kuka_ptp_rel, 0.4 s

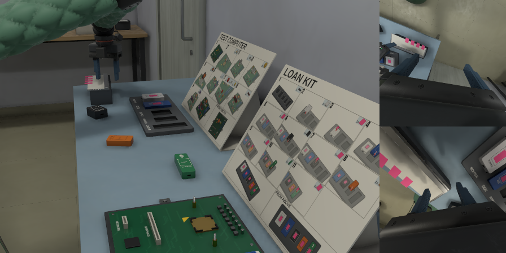R joints 112 6 -106 100 -71 74 36, 641 218 100, 0 0 -100, 79 -61 0, 63. L joints 7 115 14 116 122 -96 29, 532 519 358, 0 0 -100, 0 100 0, 110. Torso joints 503. Camera 323 -1234 466, 38 85 -36, 91 -41 0

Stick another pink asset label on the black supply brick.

R: PTP_REL {A1 4.05, A2 -5.18, A3 -1.70, A4 -0.20, A5 4.61, A6 -3.79, A7 35.82}
L: PTP_REL {A1 -0.08, A2 0.07, A3 0.06, A4 0.00, A5 0.03, A6 0.05, A7 0.02}
